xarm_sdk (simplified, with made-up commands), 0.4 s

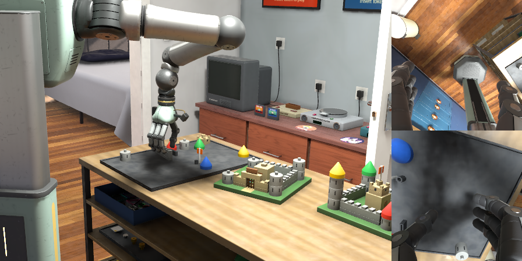R 321 -353 96, -3 2 -100, -88 47 4, 56, tips 0 -40 145, 23 34 146, 0 34 147, -23 33 147. L 500 252 424, 0 0 -100, 0 -100 0, 126, tips 0 76 145, 23 -74 147, 0 -74 147, -23 -74 147. Base. Camera -1348 -641 613, 96 10 -26, 11 -99 1
right.set_servo_cartesian([321.0, -353.1, 96.2, 177.8, 0.4, -118.2])
right.set_gripper_position(378)
right.move_thumb(0.0, -40.0, 144.8)
right.move_index(23.0, 33.7, 146.2)
right.move_middle(0.0, 33.8, 146.6)
right.move_ring(-23.0, 33.4, 146.6)
left.set_servo_cartesian([499.5, 252.3, 424.4, -179.9, 0.1, 0.0])
left.set_gripper_position(850)
left.move_thumb(0.0, 75.7, 144.9)
left.move_index(23.0, -74.0, 146.6)
left.move_middle(0.0, -74.0, 146.6)
left.move_ring(-23.0, -74.0, 146.5)
base.move(0.0, 0.0, 0.0)

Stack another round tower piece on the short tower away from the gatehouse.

right.set_servo_cartesian([365.3, -263.9, 88.3, 178.8, 0.5, -118.2])
right.set_gripper_position(364)
right.move_thumb(0.0, -37.1, 144.8)
right.move_index(23.0, 33.4, 146.1)
right.move_middle(0.0, 33.4, 146.4)
right.move_ring(-23.0, 34.0, 146.3)
left.set_servo_cartesian([499.6, 253.0, 423.7, -180.0, 0.1, 0.1])
base.move(0.1, 0.1, 0.0)
